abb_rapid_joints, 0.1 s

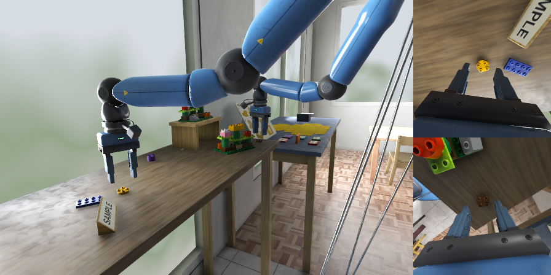R joints 7 21 79 0 -99 103, 553 -277 961, 1 0 -100, 94 -34 1, 50. L joints 25 36 54 0 -90 -40, 584 447 962, 1 0 -100, 26 97 0, 50. Torso joints 828. Base. Camera -14 792 1198, 63 -75 -21, -77 -64 -4
T_ROB_R: MoveAbsJ [7.4,20.6,79.0,0.2,-99.5,102.8], vmax, fine, tool0;
T_ROB_R: g_MoveTo 49.6;
T_ROB_L: MoveAbsJ [24.6,35.5,54.5,0.2,-90.1,-39.5], vmax, fine, tool0;
T_ROB_L: g_MoveTo 50.3;
Set_torso [828.3];
Set_base [0.0,0.0,0.0];

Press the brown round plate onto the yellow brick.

T_ROB_R: MoveAbsJ [7.4,20.1,78.4,0.2,-98.3,102.8], vmax, fine, tool0;
T_ROB_L: MoveAbsJ [24.6,35.0,55.8,0.2,-90.6,-39.6], vmax, fine, tool0;
